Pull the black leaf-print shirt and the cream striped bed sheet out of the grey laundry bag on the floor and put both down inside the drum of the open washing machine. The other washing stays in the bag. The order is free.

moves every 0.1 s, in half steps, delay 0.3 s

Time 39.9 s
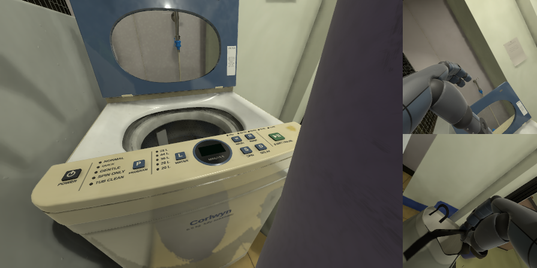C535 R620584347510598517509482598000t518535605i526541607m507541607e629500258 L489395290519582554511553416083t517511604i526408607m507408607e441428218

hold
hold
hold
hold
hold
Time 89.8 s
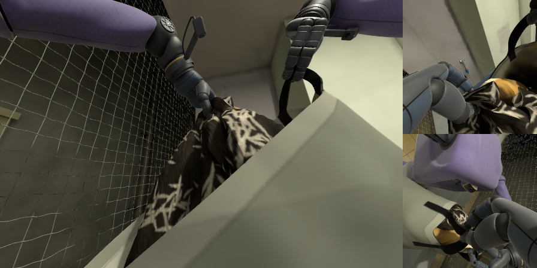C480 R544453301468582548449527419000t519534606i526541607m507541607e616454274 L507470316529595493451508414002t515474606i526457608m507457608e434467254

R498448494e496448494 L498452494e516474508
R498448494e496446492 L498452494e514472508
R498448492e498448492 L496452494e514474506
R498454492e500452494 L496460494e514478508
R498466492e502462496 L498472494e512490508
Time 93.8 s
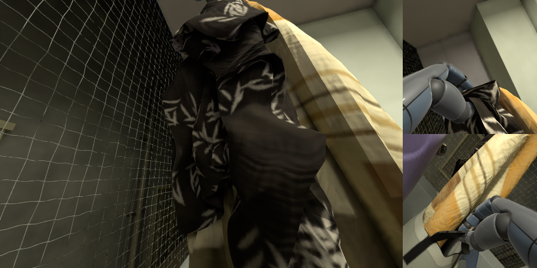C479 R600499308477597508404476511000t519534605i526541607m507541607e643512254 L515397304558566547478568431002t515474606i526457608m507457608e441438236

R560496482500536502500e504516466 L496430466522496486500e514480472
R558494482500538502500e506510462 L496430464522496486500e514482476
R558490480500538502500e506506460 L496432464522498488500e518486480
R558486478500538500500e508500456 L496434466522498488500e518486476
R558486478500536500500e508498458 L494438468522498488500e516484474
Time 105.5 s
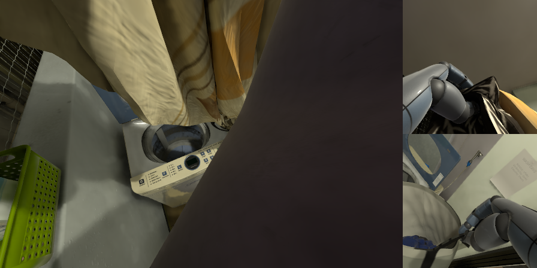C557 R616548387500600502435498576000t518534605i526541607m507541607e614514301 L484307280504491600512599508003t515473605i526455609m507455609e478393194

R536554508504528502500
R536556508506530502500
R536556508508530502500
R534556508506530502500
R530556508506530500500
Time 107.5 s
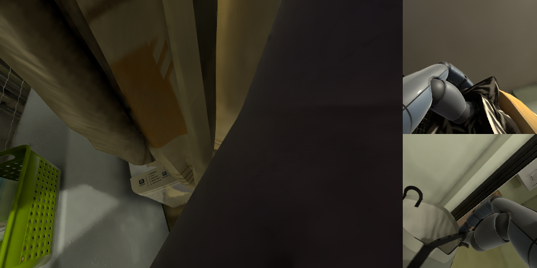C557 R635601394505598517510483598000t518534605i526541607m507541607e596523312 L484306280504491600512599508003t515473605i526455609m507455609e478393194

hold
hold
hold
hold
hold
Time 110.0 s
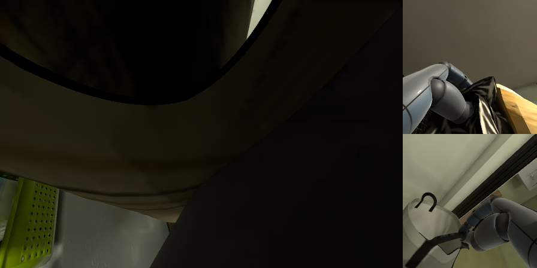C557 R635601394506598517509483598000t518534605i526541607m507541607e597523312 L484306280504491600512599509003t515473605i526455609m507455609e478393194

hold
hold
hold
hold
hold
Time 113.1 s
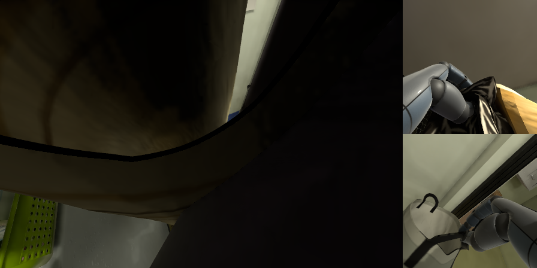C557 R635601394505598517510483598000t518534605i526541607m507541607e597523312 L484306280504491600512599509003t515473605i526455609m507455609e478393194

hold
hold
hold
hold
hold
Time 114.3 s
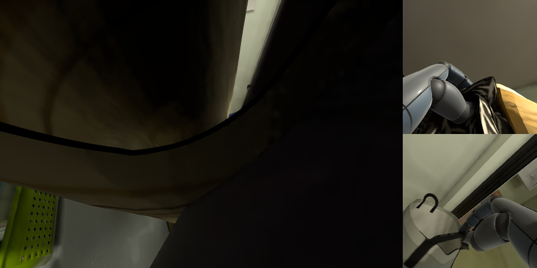C557 R635601394505598517510483598000t518534605i526541607m507540607e597523312 L484306280504491600512599509003t515473605i526455609m507455609e478393194

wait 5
R494488498500502502500
R486484500
R472478500
R458472502500500504500
R444468502
R434462506500502504500
R426460508500504504500
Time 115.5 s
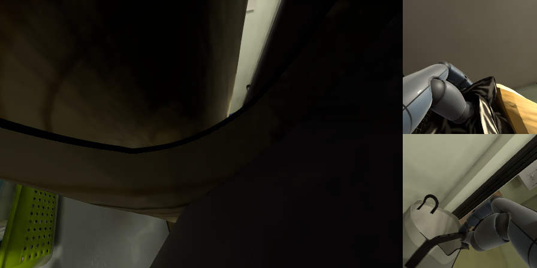C557 R630599395505599516510483598000t518534605i526541607m507541607e595526309 L484306280504491600512599509003t515473605i526455609m507455609e478393194

R422456510500504506500
R418456510500502506500
R418456508500502506500
R424458508
R432460506500502504500e450512504
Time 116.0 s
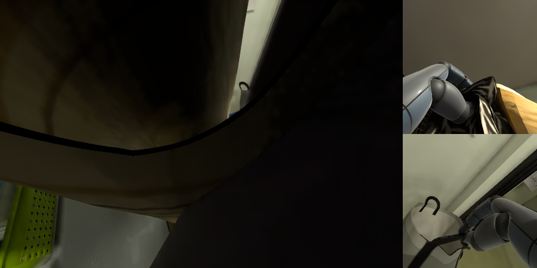C557 R612592397502599515513485598000t518534605i526541607m507541607e585534301 L484306280504491600512599509003t515473605i526455609m507455609e478393194

R442464506e456508506
R454470504498502504500e466504506
R468478500e478502506
R482482498500500502500e488500504
R492486498e494500502
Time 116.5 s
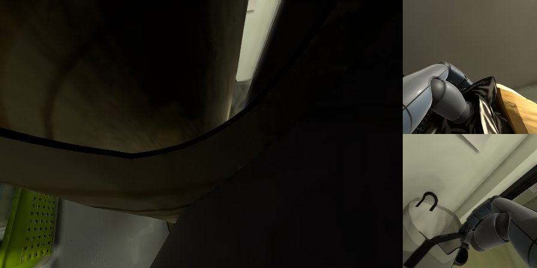C557 R593584400500599515515486598000t518534605i526541607m507541607e572538299 L484306280504491600512599509003t515473605i526455609m507455609e479393194

hold
hold
hold
hold
R500492496 L502498492
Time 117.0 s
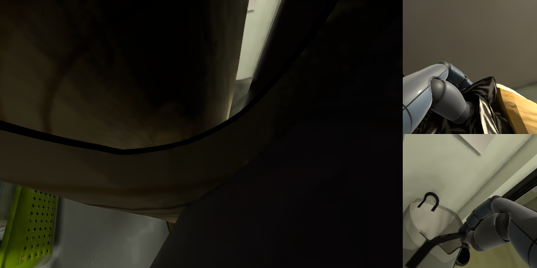C556 R589584397499599514515486598000t518534605i526541607m507541607e568541296 L483308277504491600512599509003t515473605i526455609m507455609e478395191

R500500496e508508500 L502504492e502514514
R500508496e512518498 L502512490e500526518
R500518496e512526498 L500524492e498536516
R500522496e512532500 L502532492e498540514
R500530496e512538500 L500538490e496546512
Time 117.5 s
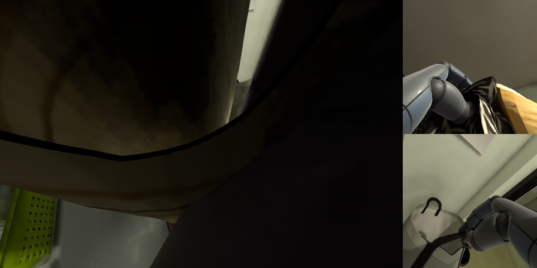C556 R589585397499599514515486598000t518534605i526541607m507541607e568541296 L483309277504491600512599509002t515473605i526455609m507455609e478395192

R502536496e510542500 L502544490e490548506
R502544496e510542502 L502550490e478548500
R502542496e510540500 L502548490e482548502
R500536496e508540500 L500544490e490548508
R502532496e506542502 L502540492e500548512
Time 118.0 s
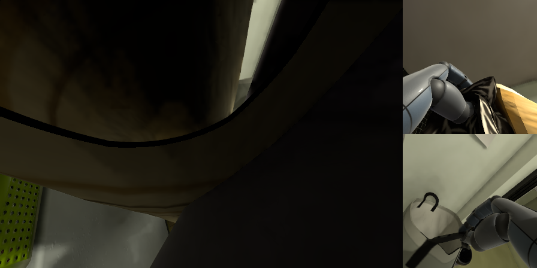C558 R586587397499599514515486598000t518534605i526541607m507541607e568541295 L481310277503491600512599509002t515473605i526455609m507455609e473397193

R502532496500500502500e506542502 L502540492e502548514
R502534496e506542502 L502538492e504548514
R500536496e504542502 L502540492e502548512
R500536496e504542500 L500540492e500548510
R500532496e506542500 L500538492e504546512
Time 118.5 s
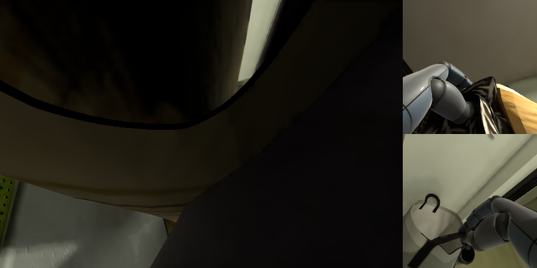C557 R588588394499599514515486598000t518534605i526541607m507541607e572541292 L483312274503491600512599509002t515473605i526455609m507455609e471399191

R500532496e506542500 L502540492e502548512
R500534498e504542502 L502542492e498548510
R500534498e504542502 L502540492e504548512
R500534496e504542500 L500538492e506546512
R502534496e506542500 L502540492e502546510
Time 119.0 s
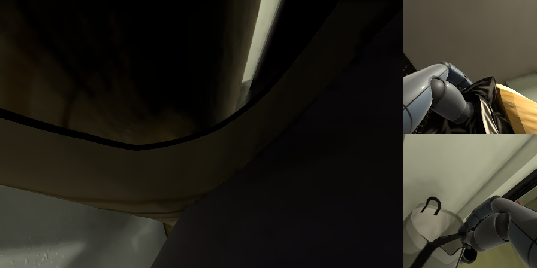C557 R585588397499599514514486598000t518534605i526541607m507541607e571540295 L480312277503491600512599509002t515473605i526455609m507455609e468399196

R502534496e506542500 L500542492e498546510
R502534496e504542502 L500542492502500498500e500548512
R500534496e504542502 L500540492e502548512
R500534498e504542502 L502538492e506546512
R502534498e506542502 L504540492e504546512
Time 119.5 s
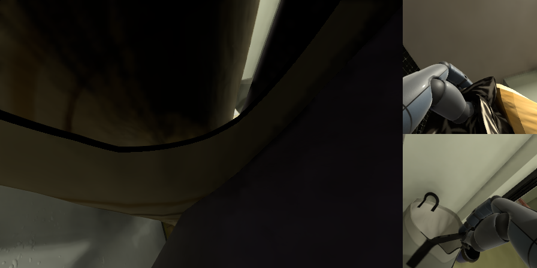C557 R589591397499599514514486598000t518534605i526541607m507541607e576543294 L484314276503491600512599509002t515473605i526455609m507455609e471403196

R502534496e506542500 L504540492e502546510
R500532496e504542500 L502540492e502546510
R500534498e504542502 L500540492e502548512
R500536498e506542502 L500540492e502548514
R500534496e506542500 L500540492e502548514
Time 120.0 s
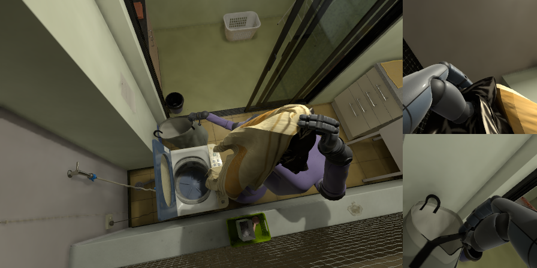C567 R484889442486599503410486541000t518534605i526541607m507541607e580841403 L570612308405491530495599514002t514473605i526455609m507455609e642702273

R504530499e502542506 L508536500e491544511
R504524499e502540508 L509530502e496540522
R502516501e502530508 L509520502e496530522
R502506501e500516506 L509512502e490522509
R502496499e500504506 Le490512503
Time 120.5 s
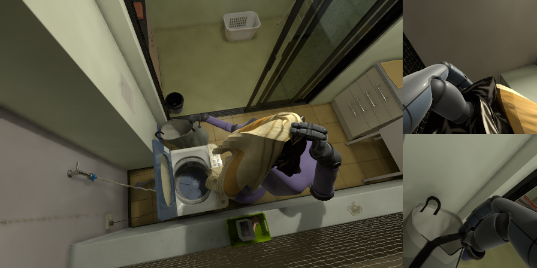C567 R484900442486599503410486541000t518534605i526541607m507541607e580853404 L570624308405491530495599514002t514473605i526455609m507455609e639714273

L510498497
hold
hold
hold
hold
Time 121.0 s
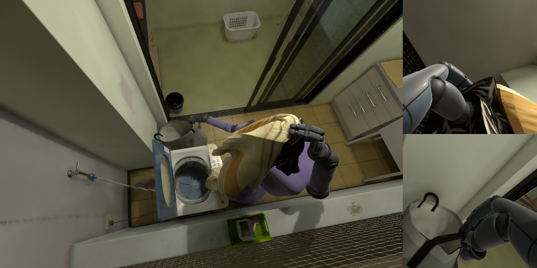C567 R484902442486599503410486541000t518534605i526541607m507541607e581857405 L571626308405491530495599514002t514473605i526455609m507455609e638719275

hold
R504498501e502506506 L506504498e496508509
R504510501e503514510 L505514496e490522509
R504522499e503526510 L503528497e488536508
R501532498e500534508 L503540497e484546500
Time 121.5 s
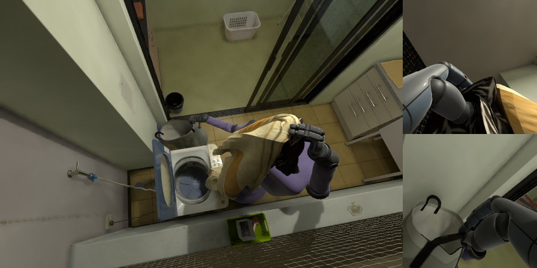C567 R484903442486599503410486541000t518534605i526541607m507541607e581857405 L571627308405491530495599514002t514473605i526455609m507455609e638719275

R502542499e500540506 L503550497e476556490
R502544499e500538506 L505550496e475556486
R502538499e500538506 L508546498e482550495
R502536501e499538504 L508542500e487548499
R502534501e499540504 L509540502e488546503
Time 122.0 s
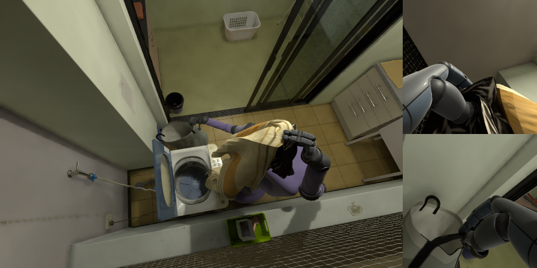C567 R484915442486599503410486541000t518534605i526541607m507541607e582867407 L570639307405491530495599514002t514473605i526455609m507455609e633733273

R504532501e499538504 L506538500e491542505
R504534499e499538504 L506540498e488546501
R502532499e499538504 L508538498e490544501
R502534499e499538504 L508540500e487544499
R502532501e499538504 L508538500e490544503
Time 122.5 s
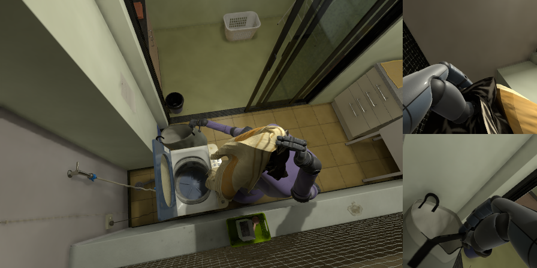C567 R484927442486599503410486541000t518534605i526541607m507541607e582878408 L570651307405491530495599514002t514473605i526455609m507455609e630746272

R504534501e500538506 L509538502e488544503
R502528499e502536506 L511534501e493540506
R502518499e502532508 L511524503e502530514
R502506499e500518506 L511510503e499518513
Re499504504 L512500505e496508507
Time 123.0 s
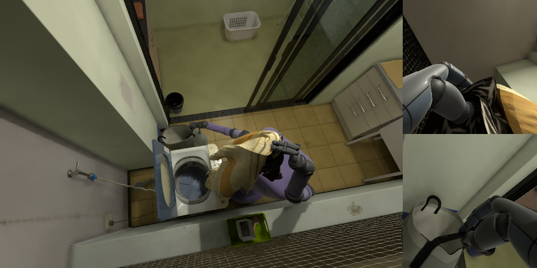C567 R484939442486599503410486541000t518534605i526541607m507541607e582888409 L570662308405491531495599514002t514473605i526455609m507455609e627757272

R502490499499500502500
R504492499
hold
hold
hold
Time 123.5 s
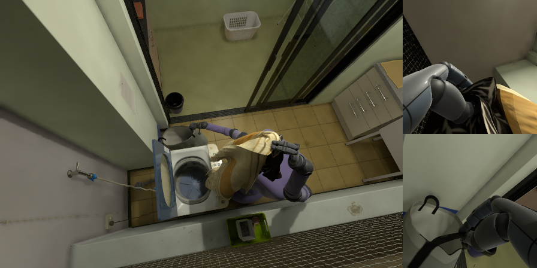C567 R484940442485599502410486541000t518534605i526541607m507541607e583890410 L571664308405491531495599514002t514473605i526455609m507455609e628759273

hold
hold
hold
hold
hold
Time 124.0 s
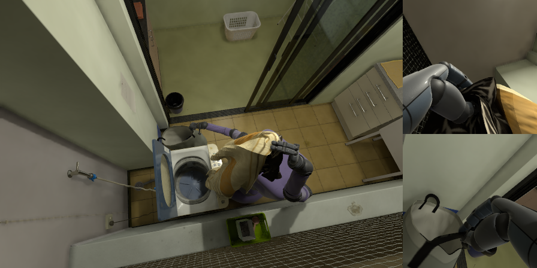C567 R484940442485599503410486541000t518534605i526541607m507541607e583891410 L571664308405491531495599514002t514473605i526455609m507455609e628760273

hold
hold
hold
hold
hold
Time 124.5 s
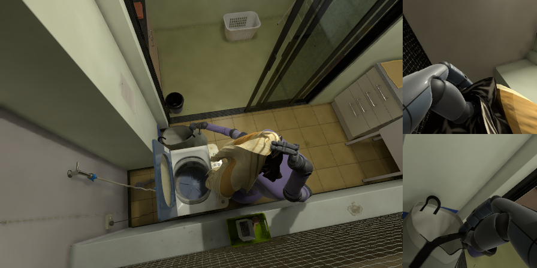C567 R484940442485599503410486541000t518534605i526541607m507541607e583891410 L571664308405491531495599514002t514473605i526455609m507455609e628760273

hold
hold
hold
hold
hold
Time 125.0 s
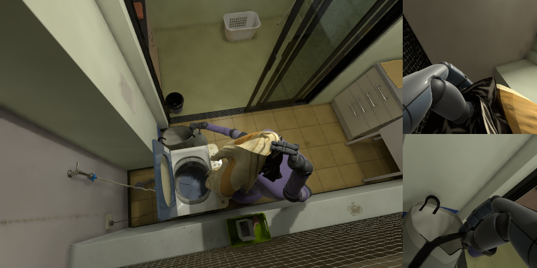C567 R484940442485599503410486541000t518534605i526541607m507541607e583891410 L571664308405491531495599514002t514473605i526455609m507455609e628760273

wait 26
R504494499
R504500499499500498500
R506510498
R506518498501500498500
R508526498501500498500
R512530497501500496500
R522528496501500496500
R532528495499498496500
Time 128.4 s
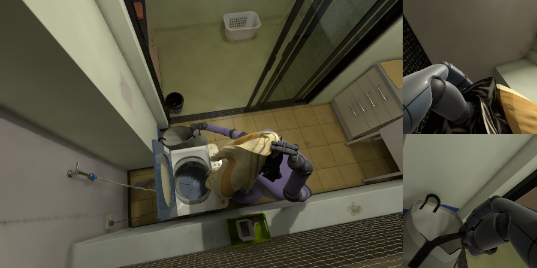C567 R485945442487599504410487541000t518534605i526541607m507541607e582891409 L571664308405491531495599514002t514473605i526455609m507455609e628760273

R544526494499498496500
R550524492498498494500 L508496500
R556526491496498495500
R556526492496498495500
R558526492496498495500
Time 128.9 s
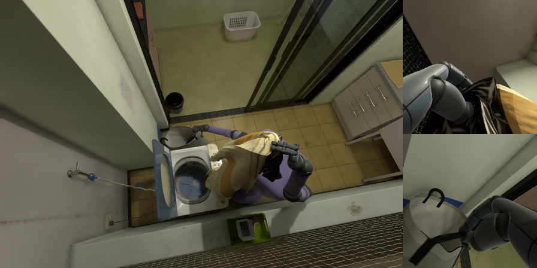C567 R493955441491600504409490540000t518534605i526541607m507541607e585892407 L571664308405491531495599514002t514473605i526455609m507455609e628760273

R556526491496498495500
R556528492496496495500
R556530492496496495500
R554532493496496495500
R554532493496498493500
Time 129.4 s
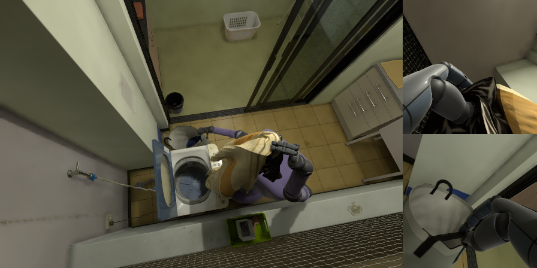C567 R509965438497600501407496537000t518534605i526541607m507541607e596891407 L571664308405491531495599514002t514473605i526455609m507455609e627760273

R552532492498498494500
R554532493498496494500
R552532494496496495500
R550532494496496495500
R546532493496498495500
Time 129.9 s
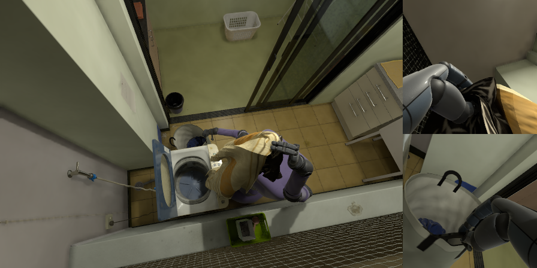C567 R521974436501600500406501535000t518534605i526541607m507541607e601890407 L571664308405491531495599514002t514473605i526455609m507455609e627760273

R544530494496498495500
R542530494498498494500
R542530494498498494500
R540528493496496495500
R538528494496496495500
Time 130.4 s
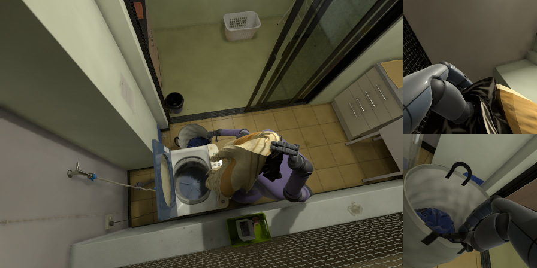C567 R534984435506600498405507532000t518535605i526541607m507541607e604888409 L571664308405491531495599514002t514473605i526455609m507455609e627760273

R536528496498498494500
R534526495498498494500
R530524496
R530524496497498497500
R526522495497498497500
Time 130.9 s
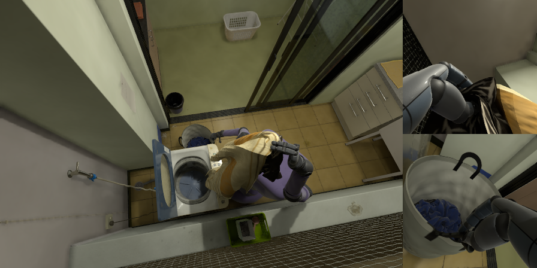C567 R544992433512599496405512529000t518535605i526541607m507541607e602887412 L571664308405491531495599514002t514473605i526455609m507455609e627760273

R523516500499498496500
R516510500
R512504499499500498500
hold
R504498499
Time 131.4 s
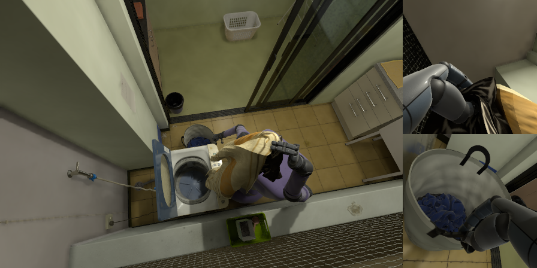C567 R551998433515599496405515527000t518535605i526541607m507541607e595884418 L571664308405491531495599514002t514473605i526455609m507455609e627760273

hold
hold
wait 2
R502492499
hold
R502494501
